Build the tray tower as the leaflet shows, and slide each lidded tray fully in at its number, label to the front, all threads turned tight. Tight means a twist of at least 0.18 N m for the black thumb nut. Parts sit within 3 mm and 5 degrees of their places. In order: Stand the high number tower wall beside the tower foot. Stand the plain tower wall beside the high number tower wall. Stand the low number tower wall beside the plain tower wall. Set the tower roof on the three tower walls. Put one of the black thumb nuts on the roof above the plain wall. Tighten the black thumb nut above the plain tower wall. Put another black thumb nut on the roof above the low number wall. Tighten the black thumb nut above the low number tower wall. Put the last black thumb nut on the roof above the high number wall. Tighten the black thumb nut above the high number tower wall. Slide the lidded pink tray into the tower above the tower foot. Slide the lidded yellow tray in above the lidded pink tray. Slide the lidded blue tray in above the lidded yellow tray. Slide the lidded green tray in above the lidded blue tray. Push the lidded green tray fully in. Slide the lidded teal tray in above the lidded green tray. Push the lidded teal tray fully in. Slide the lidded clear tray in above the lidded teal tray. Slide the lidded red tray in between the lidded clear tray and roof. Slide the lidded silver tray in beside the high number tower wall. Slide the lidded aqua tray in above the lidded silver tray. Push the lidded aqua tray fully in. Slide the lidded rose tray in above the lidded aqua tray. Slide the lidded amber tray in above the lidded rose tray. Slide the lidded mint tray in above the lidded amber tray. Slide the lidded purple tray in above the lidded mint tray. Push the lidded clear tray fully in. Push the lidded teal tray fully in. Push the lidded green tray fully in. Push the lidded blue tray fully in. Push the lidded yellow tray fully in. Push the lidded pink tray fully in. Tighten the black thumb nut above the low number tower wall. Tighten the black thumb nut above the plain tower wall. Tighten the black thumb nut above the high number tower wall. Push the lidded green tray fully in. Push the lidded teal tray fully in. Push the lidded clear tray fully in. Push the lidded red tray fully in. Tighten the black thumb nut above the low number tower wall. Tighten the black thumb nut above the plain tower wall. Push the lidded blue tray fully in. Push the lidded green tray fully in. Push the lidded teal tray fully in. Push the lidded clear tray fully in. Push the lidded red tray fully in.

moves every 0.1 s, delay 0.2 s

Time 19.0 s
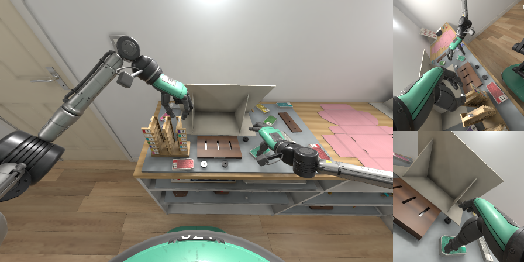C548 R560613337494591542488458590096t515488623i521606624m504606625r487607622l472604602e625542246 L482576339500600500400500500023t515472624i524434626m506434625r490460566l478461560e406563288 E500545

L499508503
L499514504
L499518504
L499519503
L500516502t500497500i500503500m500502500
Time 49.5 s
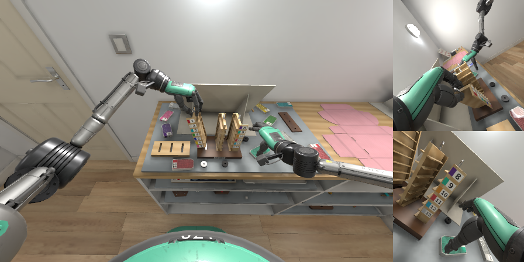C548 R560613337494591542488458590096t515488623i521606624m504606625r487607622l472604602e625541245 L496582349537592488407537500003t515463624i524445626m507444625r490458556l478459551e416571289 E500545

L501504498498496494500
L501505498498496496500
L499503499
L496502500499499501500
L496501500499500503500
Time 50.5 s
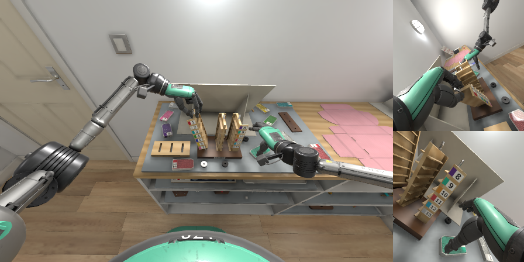C548 R560613337494591542488458590096t515488623i521606624m504606625r487607622l472604602e625541246 L497584350535593487406534493003t515463624i524445626m507444625r490458556l478459551e417571289 E500545

L520497502501500511500
L520497500501500511500
L518498499500500510500
L514498499500500508500
L508499499
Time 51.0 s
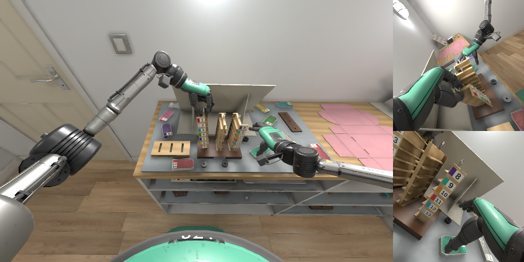C548 R560613337494591542488458590096t515488623i521606624m504606625r487607622l472604602e625541245 L506583351518598487402517494003t515463624i524445626m507444625r490458556l478459551e424565295 E500545

L502499500501499501500
Lt501486496m499507496r500499499
hold
L500500499
L501500497501500500500
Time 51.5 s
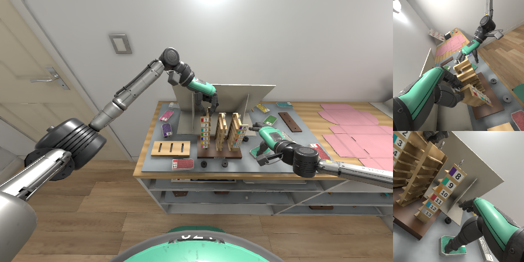C548 R560613337494591542488458590096t515488623i521606624m504606625r487607622l472604602e625541246 L508583351512598487401511493003t515463624i524445626m506444625r490458556l478458551e427563297 E500545

L502501494503501500500
L502502490506501501500
L502503487508500502500
L501503487507500501500
L500504489506500500500
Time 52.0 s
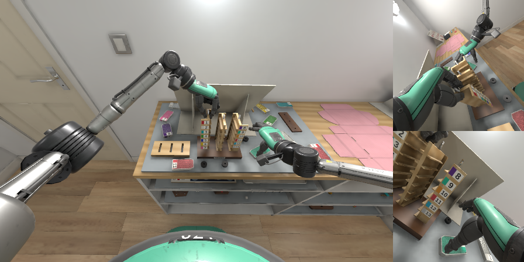C548 R560613337494591542488458590096t515488623i521606624m504606625r487607622l472604602e625541245 L509584347511599495401510494003t515463625i524445626m506444625r490457556l478458551e424565295 E500545

L500504494
L500504497501500500500t501490497i499506498m500506498
Lt500496499i500502499m500502499
Lt500501500i500499500m500499500
Lt500501500i500499500m500499500
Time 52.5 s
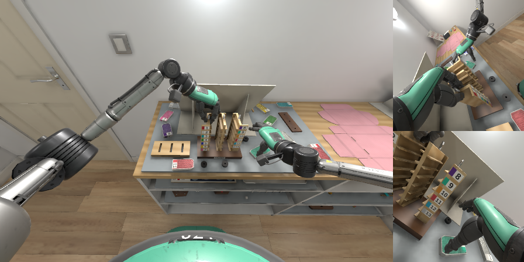C548 R560613337494591542488458590096t515488623i521606624m504606625r487607622l472604602e625541245 L509586344510599501401510495004t515463625i524445626m507443626r490457556l478459551e421567293 E500545

Lt500502500i499498500m500498500
Lt500502500i500498500m500498500
Lt500506500i500493500m500495500r500501501l500501501
Lt500507500i500491500m500493500r500501502l501503503
Li500493500r500501505l500501504
Lr500501504l500501503
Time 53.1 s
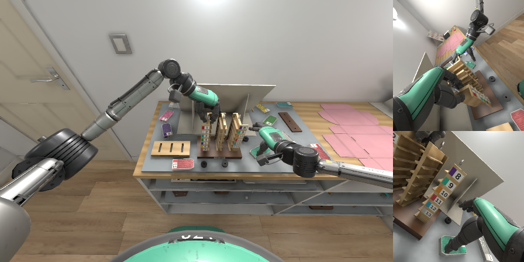C548 R560613337494591542488458590096t515488623i521606624m504606625r487607622l472604602e625541245 L509586344510599501401510495014t514468625i524439626m507439626r490458556l478459551e421567293 E500545

Lr500501507l500500505
Lt501500500r500501505
Lr500501505l501500504
Lr500500502
hold
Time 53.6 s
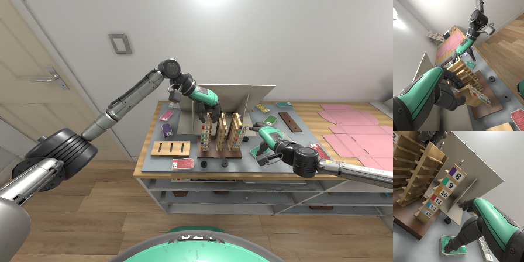C548 R560613337494591542488458590096t515488623i521606624m504606625r487607622l472604602e625541246 L509586344510599501401510495023t515472625i524434626m507435626r490460564l478461558e421567293 E500545

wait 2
L500498500
L500495500
L500490500
L500485499
L500482499
L500480499
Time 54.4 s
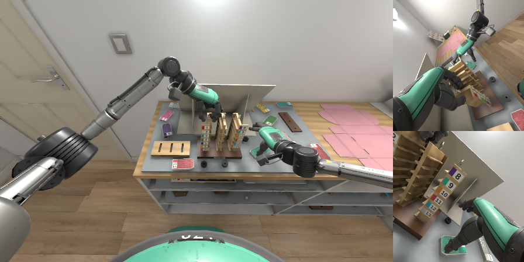C548 R560613337494591542488458590096t515488623i521606624m504606625r487607622l472604602e625541245 L509584344510599501401510495023t515472625i524434626m507435626r490460566l479461559e421566294 E500545

L500483500
L500489500
L500494500
hold
hold
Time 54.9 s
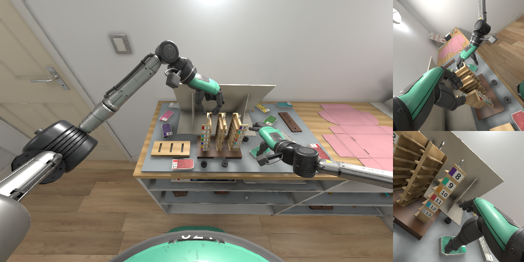C548 R560613337494591542488458590096t515488623i521606624m504606625r487607622l472604602e625541246 L509576344510599501401510495023t515472625i524434626m507435626r490460566l479461559e422563296 E500545

hold
Rm500499500
Ri498500500m500485500r500492501l500499501
Ri496500500m500453485r500462496l502480507
Ri495500500m501445465r502437471l505448498
Ri496500500m502458453r502446450l507437471
Rm502482464r502473451l505458452
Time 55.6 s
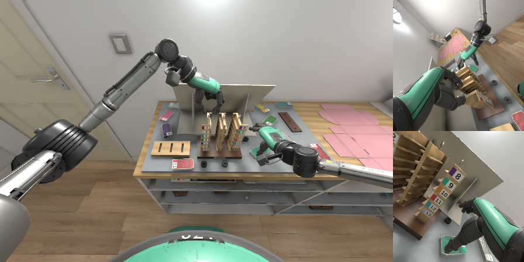C548 R560613337494591542488458590093t515488623i519606624m504587624r487594623l472600605e625541246 L509575344510599501401510495023t515472625i524434626m507435626r490460566l479461559e422563296 E500545

Rr501495472
Rm501498494l501500484
Rl501500498
R502500500500502500500t500501500i500499500r500500499l501500498 L497498500501499500500
R506500501499504500500r500500499 L492496500501497499500
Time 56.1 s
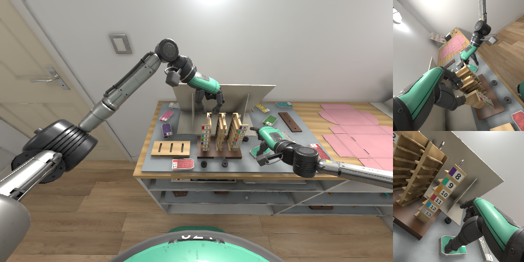C548 R560613337494591542488458590072t515488623i515606624m506544575r490540567l479539562e625541245 L509575344510599501401510495023t515472625i524434626m507435626r490460566l479461559e422563296 E500545

R512500501498509500500t500505501i500496501l500501497 L484491500500494498500e483498494
R520499502497516500500l500500499 L474486499500491497500e474497490
R526499503496521500500t500508501i500492501l500500499 L464481499501487496500
R531500505495524501500t500514503i500485503m500500499r500500499l500500499 L456479499501484495500
R534500505494526501500t500503500i500496500m499500500l500500499e498497511 L452478499501483495500
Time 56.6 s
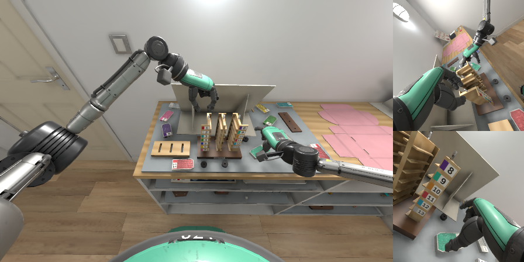C548 R565613338500592540501460592066t515492624i515602624m507543574r490540566l479539560e625541246 L503572344513599503402513487023t515472625i524434626m507435626r490460566l479461559e415562294 E500545

R535500505494527501500t500503500i500496500 L451480499501483495500
R535499505494527502500t500503498i500495494 L450483499501482495500
R536500505494527503500t500508494i500496499r500500501l500500501 L449487499501482495500
R535500505495526503500i500495493m501500500 L448489498502482496500
R535500505496526503500t500504493 L447491498503483496500
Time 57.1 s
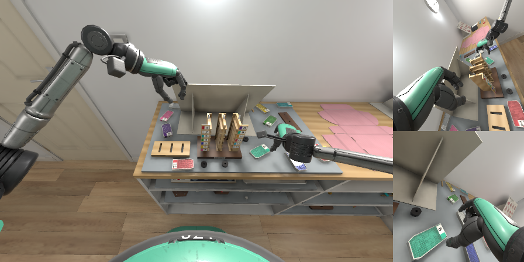C548 R584614340513596527544470585051t515501625i515590625m506543574r490540566l479539559e624541251 L478561344520597511413523457023t515472625i524434626m507435626r490460566l479461559e395561280 E500545

R536500505496527504500t500510501i500488497m500500499r500501499l501500499 L447493499503484496500
R536500506496527504500t499500499i499500498m500501500r500501500l501500500 L447495499502484496500
R536501506496527505500t497499498 L448495499502487497500e475470454
R536501505497526505500i500505499m500500501 L449496499501491499500e479464456
R533500504498524504500t500498498 L452496499500495499500e485457462
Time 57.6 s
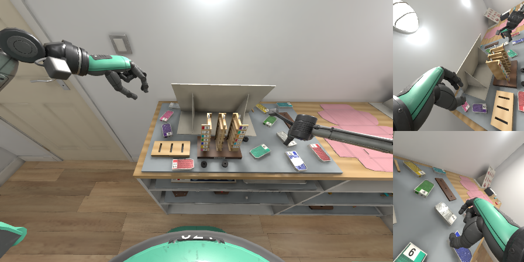C548 R604614343515598511582481555034t515512620i515580619m506543574r490540566l479539559e622541257 L449556344523595523433532433023t515472625i524434626m507435626r490460566l479461559e377555257 E500545

R527501503499519503500t502499500e495498511 L460497499e491439467
R522500503499516503500 L465496500e498437476
R518500503500512503500 L464495501e502457483
R512501502500509502500 L465497500e502481489
R506500501 L472497499e501493493
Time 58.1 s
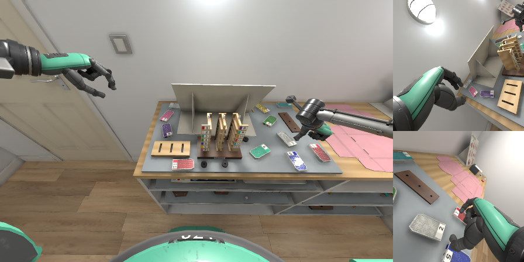C548 R621615345510600502598490516041t515508617i515585618m506544575r490541566l479539560e619541263 L424553344522594526439534428023t515472625i524434626m507435626r490460566l479461559e370524236 E500545

R502499500500502500500 L481498499e500498495
L490499499500500501500e500499498
Le500499499
R500500500
hold
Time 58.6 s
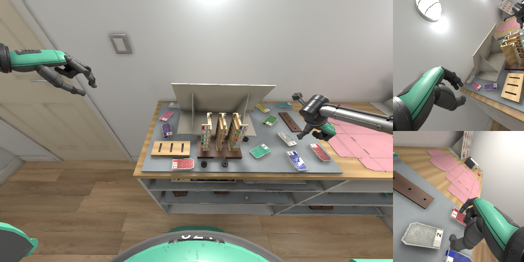C548 R624615345508600501599492509041t515508617i515585618m506544575r490541566l479539560e619541264 L413552343522594526439534428023t515472625i524434626m507435626r490460566l479461559e371522233 E500545

hold
L500500500
B500498501
B498493508
B496484518
B495474528
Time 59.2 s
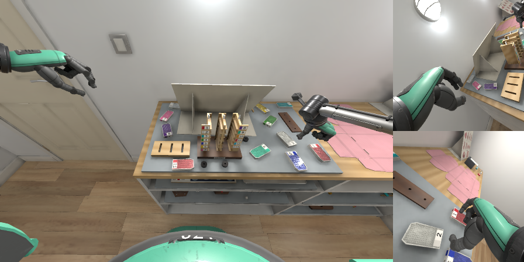C548 R623615345509600501599491509041t515508617i515585618m506544575r490541566l479539560e619541264 L413552343522594526439534428023t515472625i524434626m507435626r490460566l479461559e371522233 E500545

B494466536
B492460543
B491455549
B491452552
B491452553
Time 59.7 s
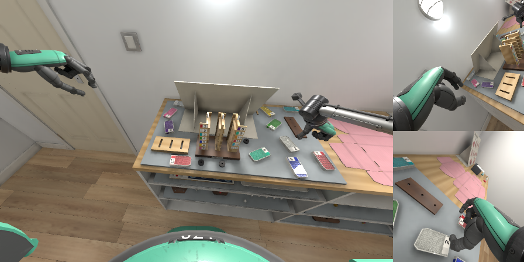C548 R623615345509600501599491509041t515508617i515585618m506544575r490541566l479539560e619541264 L413552343522594526439534428023t515472625i524434626m507435626r490460566l479461559e371522233 E500545

B492454551
B492457547
B493462541
B494470533
B496478524
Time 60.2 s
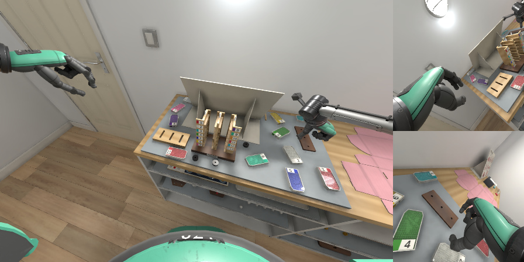C548 R623615345508600501599492509041t515508617i515585618m506544575r490541566l479539560e618541264 L413552343522594526439534428023t515472625i524434626m507435626r490460566l479461559e370522234 E500545

B497487514
hold
hold
hold
hold
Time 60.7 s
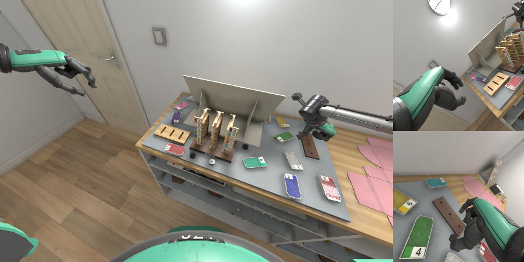C548 R623615345508600501599492509041t515508617i515585618m506544575r490541566l479539560e618541264 L413552343522594526439534428023t515472625i524434626m507435626r490460566l479461559e370522234 E500545

hold
hold
hold
hold
hold
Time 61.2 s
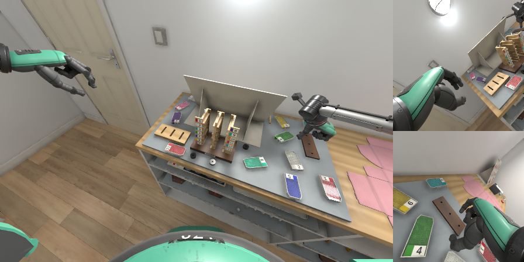C548 R623615345508600501599492509041t515508617i515585618m506544575r490541566l479539560e619541264 L413552343522594526439534428023t515472625i524434626m507435626r490460566l479461559e370522233 E500545

R503501501500503501500
R508503501500507501500
R514505503500512502500
R519507504500517504500
R521508505500519505500
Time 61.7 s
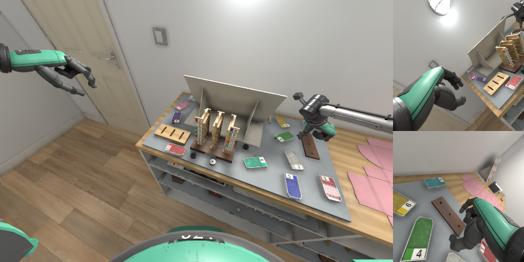C548 R625616345508600501600492504041t515508617i515585618m506544575r490541566l479539560e618541265 L413552343522594526439534428023t515472625i524434626m507435626r490460566l479461559e371522233 E500545

R520508505501518504500
R515506503501514503500
R510503502500509502500
R505501501500504500500
hold
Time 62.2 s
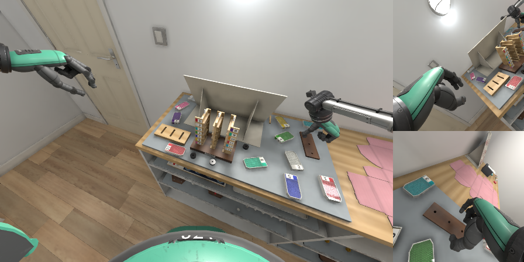C548 R635620347500600500596500472041t515508617i515585618m506544575r490541566l479539560e613545273 L413552343522594526439534428023t515472625i524434626m507435626r490460566l479461559e371522233 E500545

hold
R500499500500500500500
R500500500
R500504500
R500508501
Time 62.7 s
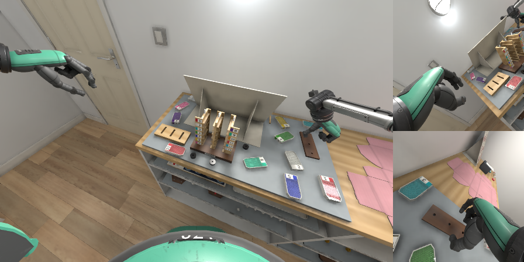C548 R636620348500600500595500470041t515508617i515585618m506544575r490541566l479539560e613545273 L413552343522594526439534428023t515472625i524434626m507435626r490460566l479461559e371522233 E500545

R500514502
R500518502
R500518501
R500515500
R500511500
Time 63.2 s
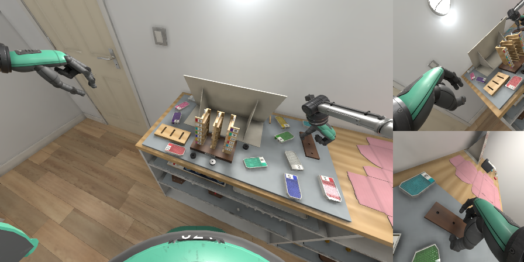C548 R636627348500600500595500470041t515508617i515585618m506544575r490541566l479539560e611547275 L413552343522594526439534428023t515472625i524434626m507435626r490460566l479461559e371522233 E500545

R500507500t500502496i500498496
R500505500t500505492i500495492
R500505500
Rt501505493i501496493
Rt501504496i500501501
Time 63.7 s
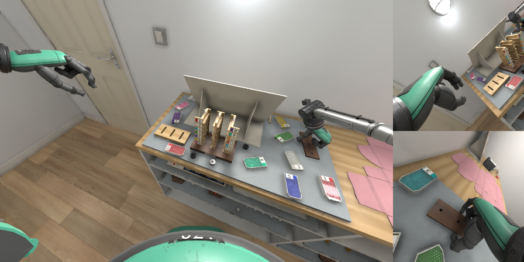C548 R636632349500600500595500470035t515512612i515581612m506544575r490541566l479539560e609550277 L413552343522594526439534428023t515472625i524434626m507435626r490460566l479461559e371522233 E500545

Rt501504497
R500500499t501505499
Rt501505499
Rt501504500
R500498500t500503500
R500495500
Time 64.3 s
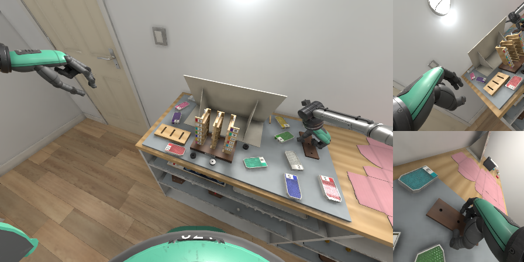C548 R636632348500600500595500470028t516520606i515582612m506544575r490541566l479539560e609550277 L413552343522594526439534428023t515472625i524434626m507435626r490460566l479461559e371522233 E500545

R500493500
R500492500
R500491500e502493500
R500490500t500497500i500497500m500500499
R500487500t500500499i501494499m500500498r500500498l500500498
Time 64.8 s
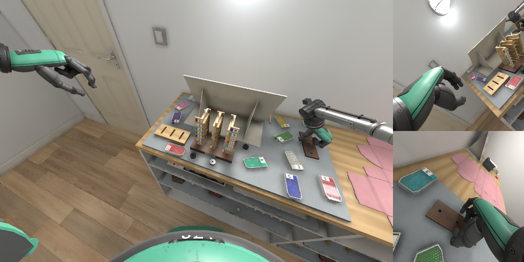C548 R636629348500600500595500470025t516523606i515582612m506544575r490541566l479539560e610548276 L413552343522594526439534428023t515472625i524434626m507435626r490460566l479461559e371522233 E500545

R500485500t500501500i501495495m500500499r500499500l500500499
R500484500
R500484500i500499497m500500501r500500501l500500501
R499490500i500496500
Ri501495500
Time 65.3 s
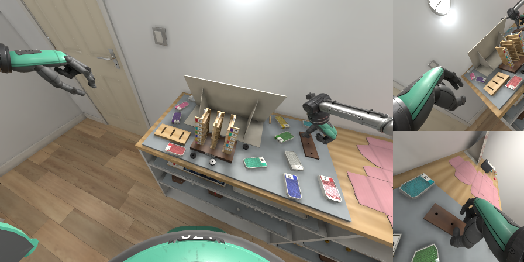C548 R636623348500600500595500470022t516523606i516576608m506544573r490540566l479539559e611546275 L413552343522594526439534428023t515472625i524434626m507435626r490460566l479461559e371522233 E500545

Ri501495500
Rt501502500i501495500
Rt501503500i501495500
Ri500495500
Rt500503500i500495500
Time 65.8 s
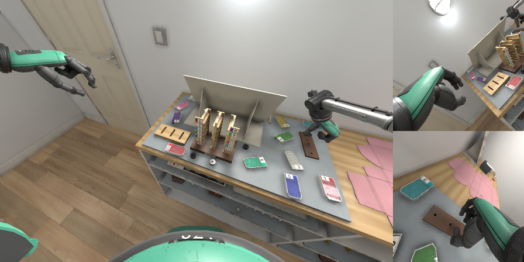C548 R636621348500600500595500470018t517524606i517570608m506544574r490540566l479539560e612545274 L413552343522594526439534428023t515472625i524434626m507435626r490460566l479461559e371522233 E500545

Ri500495500
Rt500502500i500497500
Rt500503500
R500499500
Rt500501499i500497499m500500499r500500499l500500499
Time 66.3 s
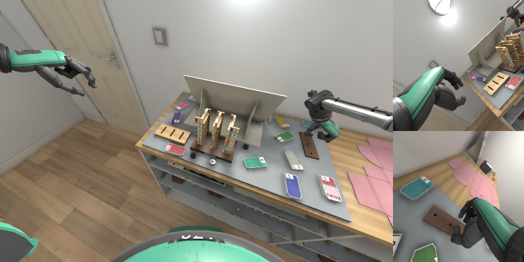C548 R636621348500600500595500470010t517528606i518563608m506544574r490540566l479539560e612545274 L413552343522594526439534428023t515472625i524434626m507435626r490460566l479461559e371522233 E500545

Rt501499500i500502500m500500501r500500499l501500500
Rt500493500i499508500m500500501r499500500
R500499500t499492502m500500501r500500501
R500499500500501500500t499495500
R500498500t499493500i499507500
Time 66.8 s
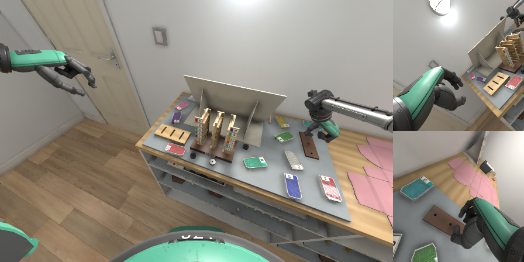C548 R635620348500600500595500470014t517526606i517567608m506543575r490540566l479539559e612545274 L413552343522594526439534428023t515472625i524434626m507435626r490460566l479461559e371522233 E500545

R499499500t498489504i498511504
Rt498486510i498512509
Ri499508508
R500499500i500505506
Rt499499502
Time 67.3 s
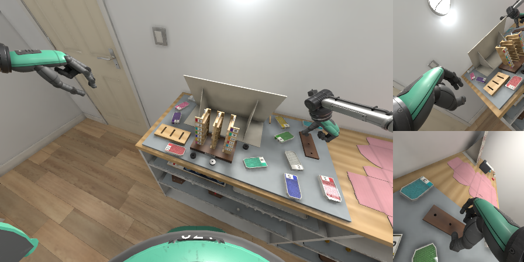C548 R635620349500600500595500469039t515510615i515583616m506543575r490540567l479539560e612545275 L413552343522594526439534428023t515472625i524434626m507435626r490460566l479461559e371522233 E500545

Rt500500501
R500500500
R500503500t501500500
R500507500
R500512500
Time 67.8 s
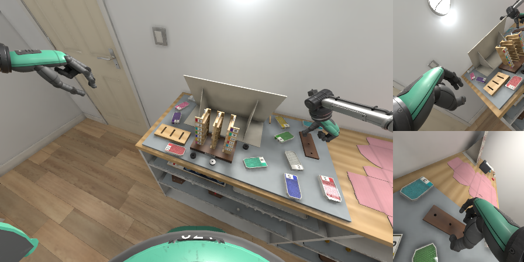C548 R635620349500600500595500469041t515508617i515585618m506543575r490540567l479539560e612545275 L413552343522594526439534428023t515472625i524434626m507435626r490460566l479461559e371522233 E500545

R500517500
R500518500
R501516500
R500512500
R500508500t500501498i500499498
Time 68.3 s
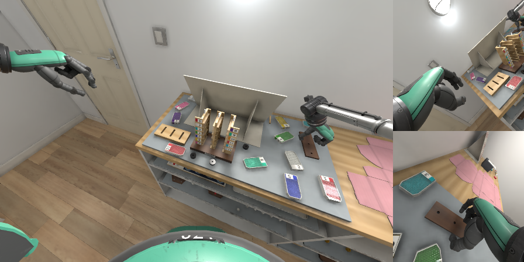C548 R635628349500600500595500469041t515508617i515585618m506543575r490540567l479539560e610548276 L413552343522594526439534428023t515472625i524434626m507435626r490460566l479461559e371522233 E500545

R500506500t500505492i500495492
R500505500
R500504500t501505493i501496493
Rt501504496i501496496
Rt501504497i501495497
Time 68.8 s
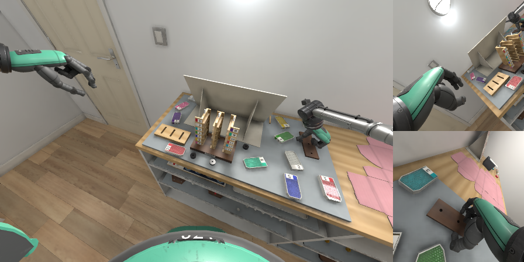C548 R635632349500600500595500469034t515513610i515580611m506543575r490540567l479539560e608550277 L413552343522594526439534428023t515472625i524434626m507435626r490460566l479461559e371522233 E500545

Rt501505499i501495499
Rt500502499i500499499r500500499
Rt500505499i501495499m500500498r500500498l500500499
R500498500t500499500i500499500m500500499r500500499
R500496500t500503500i500496501l499500500
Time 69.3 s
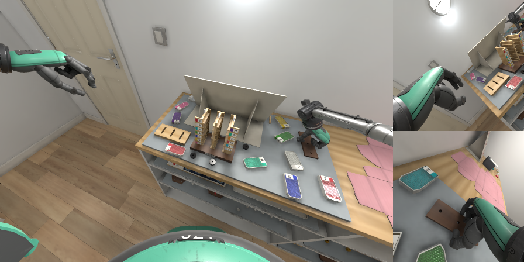C548 R635632349500600500595500469025t516519606i516575607m506543575r490540566l479539560e608550277 L413552343522594526439534428023t515472625i524434626m507435626r490460566l479461559e371522233 E500545

R500494500i500496501m500500501r500500501l500500501
R500493499t500503500
R500491499t501502500i501495500
R500490500t501504500i501495500
R500488500i501495500
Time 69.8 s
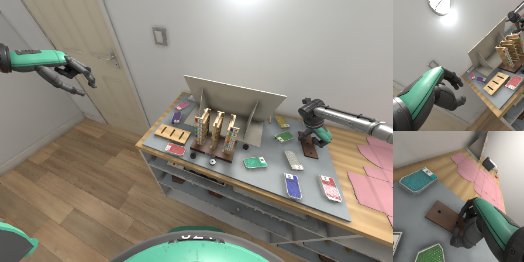C548 R635630349500600500595500470019t516522606i517569608m506543574r490540566l479539560e609550277 L413552343522594526439534428023t515472625i524434626m507435626r490460566l479461559e371522233 E500545

R500486500t500503500i500495500e503491499
R500484500t500503500i500495500
R500483500t500503500i500495500
R500488499t501504500i501495500
Rt501504500i501495500
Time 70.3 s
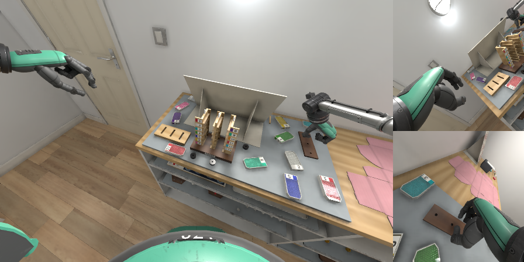C548 R635623349500600500595500469010t517527606i518562608m506543574r490540566l479539560e611546276 L413552343522594526439534428023t515472625i524434626m507435626r490460566l479461559e371522233 E500545

Rt500504500i501495500
Rt500504500i501495500
Rt500504500i501495500
Rt500504500
Rt500502500i499502500
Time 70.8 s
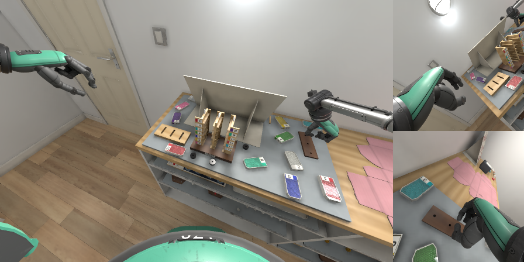C548 R635620349500600500595500469000t518533607i519554608m506543574r490540566l479539560e612545275 L413552343522594526439534428023t515472625i524434626m507435626r490460566l479461559e371522233 E500545

Rt500496500i498511500
R500499500500499500500t500498500i499506500
Rt500497500i499506500
R500499499500499500500t500497500
R500499498500498500500t500494500i499507499
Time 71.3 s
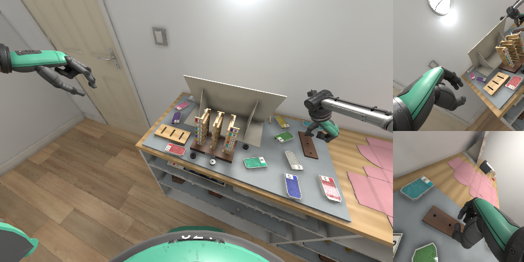C548 R635620349500600500595500470003t518533607i518560608m506543574r490540566l479539560e612545275 L413552343522594526439534428023t515472625i524434626m507435626r490460566l479461559e371522233 E500545

Rt499489500i498511499
R500499499500499500500t497486500i498515499
Rt497485506i497517507
Rt498487509i499511509
Ri499507508
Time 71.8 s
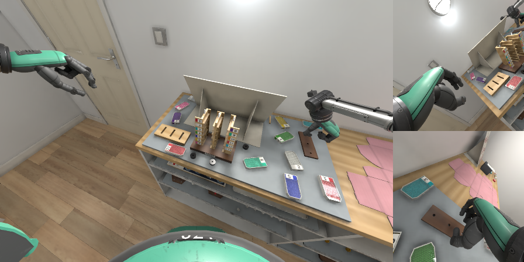C548 R635620348500600500596500472024t516520607i516574608m506543574r490540566l479539560e613545274 L413552343522594526439534428023t515472625i524434626m507435626r490460566l479461559e371522233 E500545

Ri500504504
Rt499498503
Rt500499502
R499502500t501499501
R499507501
R499513502500501500500
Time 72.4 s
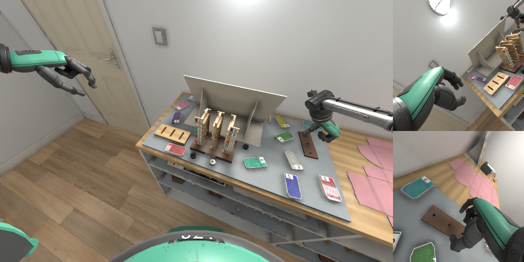C548 R635620348500600500596500472041t514509617i515585618m506543574r490540566l479539560e613545274 L413552343522594526439534428023t515472625i524434626m507435626r490460566l479461559e371522233 E500545

R499518502500502500500
R499518501
R499516501500501500500
R500512500
R500508500t499501498i500499498
